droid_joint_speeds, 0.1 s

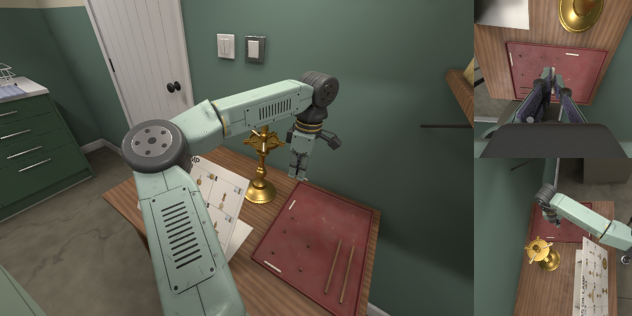R joints -65 111 80 97 67 97 55, 705 104 235, -1 -1 -100, 100 -2 -1, 5. Torso joints 599. Base. Camera 232 43 614, 70 40 -59, 50 -87 0

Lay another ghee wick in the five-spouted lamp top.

[0.34, 0.12, 0.09, -0.97, 0.06, 0.31, 0.44, 1.00, 0.000, 0.000, 0.000, 0.00]
